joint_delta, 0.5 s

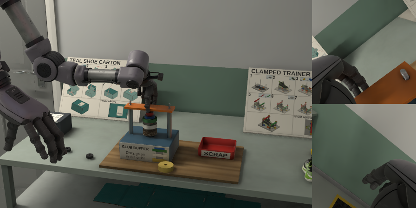R joints 8 35 122 30 -88 18, 487 -386 390, 0 0 -100, 100 0 0, 96, tips 15 -12 123, 26 105 124, 5 106 125, -16 106 122, -40 102 103. L joints 21 4 71 -33 -90 88, 513 413 209, 0 0 -100, 0 -100 0, 49, tips 15 -13 124, 23 -77 125, 5 -77 125, -11 -40 66, -27 -38 59. Torso joints 736. Base. Camera 928 -1095 763, -24 91 -33, 97 25 0

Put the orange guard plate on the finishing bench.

L503502542501463475483t501477496i499512498m500511497r500500494l500500496 B500500500
